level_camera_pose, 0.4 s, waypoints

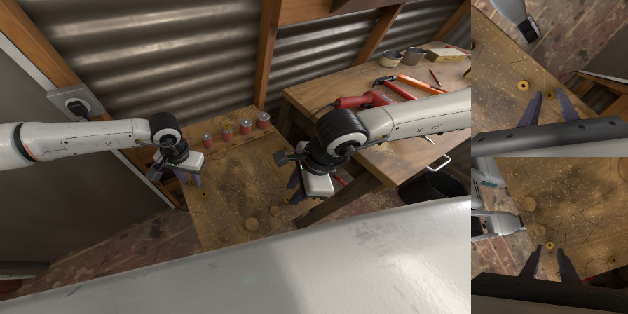R 172 449 183, 0 100 -1, 5 1 100, 39. L -157 509 249, -1 100 0, -97 -1 22, 39. Base. Head -12 55. Camera 1275, 0 82 57, 100 0 0
R543612296500600499505501600039 L461627312499600500403499522039 B500500500 E500500

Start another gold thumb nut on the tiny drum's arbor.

R543612296500600500506500600039 L461627312499600500403499522013 B499500500 E499500
